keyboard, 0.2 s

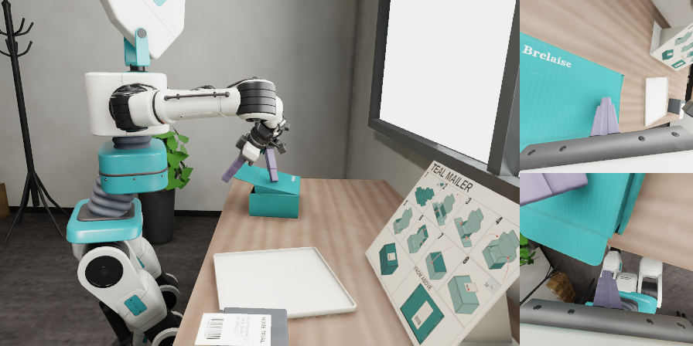R -107 335 1199, -57 77 28, -8 28 -96, 0. L 54 353 1255, 18 82 -55, 26 -57 -78, 0. Base. Camera 1249, 0 26 97, 100 -1 0

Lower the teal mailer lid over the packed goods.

R> a10 r2 w9 e8 L> s1 e6
